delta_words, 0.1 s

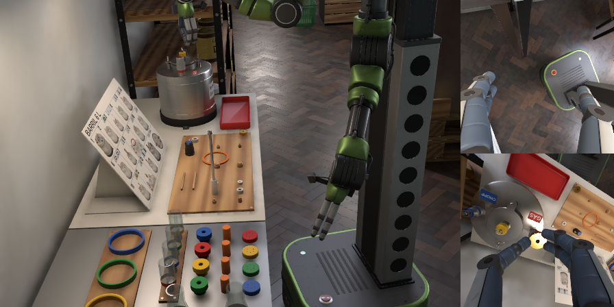R -185 543 1906, 3 100 -6, 49 -6 -87, 17, tips 0 -18 145, 12 15 146, -12 16 147. L 208 856 1218, -26 94 22, 36 -12 93, 126, tips 0 75 145, 12 -74 147, -12 -74 147. Base. Camera 868, -3 47 88, 100 6 0

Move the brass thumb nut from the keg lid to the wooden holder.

R right 52 down 12 near 46 ccw 2 close 15t500512495i500491497m500490496 L right 0 B500500500
